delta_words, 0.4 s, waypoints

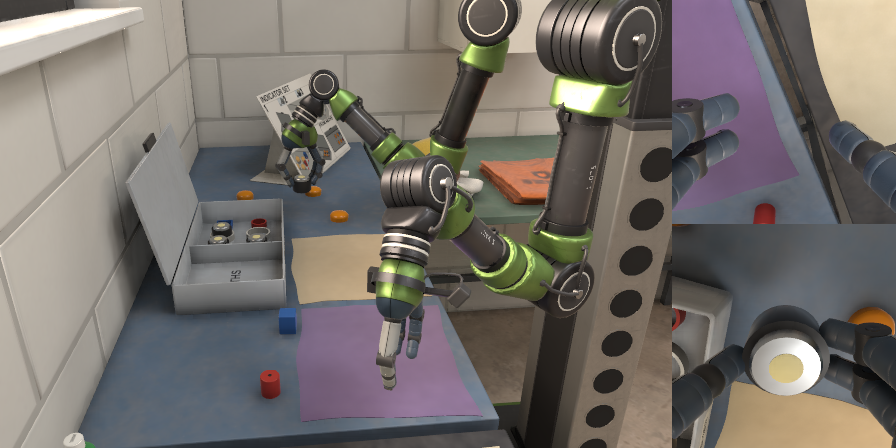R -92 480 1356, 0 100 0, 89 -1 46, 40, tips 0 -29 145, 12 28 146, -12 28 146. L 77 474 614, 0 100 0, -36 0 -93, 52, tips 0 35 146, 12 -34 146, -12 -34 146. Base. Camera 594, 0 41 91, 100 1 0

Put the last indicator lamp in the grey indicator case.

R left 95 down 6 near 103 ccw 20 close 15t500514496i500487497m500488497 L right 0 open 1t500500500i500499500m500500500 B500500500
